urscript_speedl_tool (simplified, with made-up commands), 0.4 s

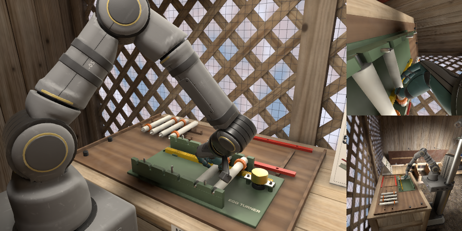R 98 378 638, 36 81 46, -79 0 62, 22, tips 11 21 105, 18 55 106, 4 56 105. Base. Camera 1300, -1 34 94, 100 4 0

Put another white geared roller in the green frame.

speedl(in_tool([-0.107, 0.144, -0.020, 0.00, 0.01, 0.00]), a=5)
rq_move(157)
set_thumb([0.003, -0.007, -0.001])
set_index([0.000, 0.013, -0.003])
set_middle([0.000, 0.009, 0.000])
set_base([0.000, 0.000, 0.000])
